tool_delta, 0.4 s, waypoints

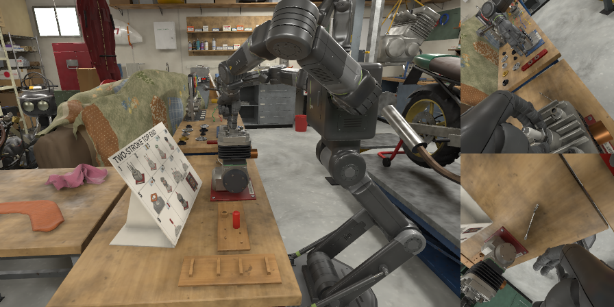R -12 236 1340, 24 0 -97, -2 100 -1, 66, tips 15 6 124, 24 87 125, 6 88 126, -10 40 66, -21 39 59. L 8 233 999, 0 100 -1, 12 -1 -99, 14, tips 15 -31 124, 23 -61 125, 5 -60 125, -10 -40 58, -21 -40 53. Base. Camera 499, -1 33 94, 100 2 0

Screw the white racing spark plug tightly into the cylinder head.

R501500500500500500501t499499500m500500500r500500499l500500500 L499500500501500569487t502471489i498515494m500513494r499498498l500499498
